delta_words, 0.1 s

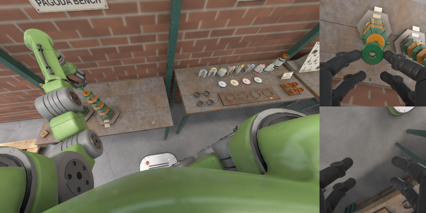R 478 626 143, 0 100 0, -89 0 46, 57, tips 18 -37 146, 18 36 147, -18 36 146, -18 -36 147. L -493 507 444, 1 100 -1, -95 1 -31, 31, tips 19 23 147, 18 -24 147, -18 -18 146, -18 20 146. Base. Camera 945, 0 87 49, 100 0 0

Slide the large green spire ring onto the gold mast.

R right 0 open 1i500500500m500501500r500499500 L left 5 down 1 tipleft 1 close 15t500494499i499508498m500504499r500496499 B500500500
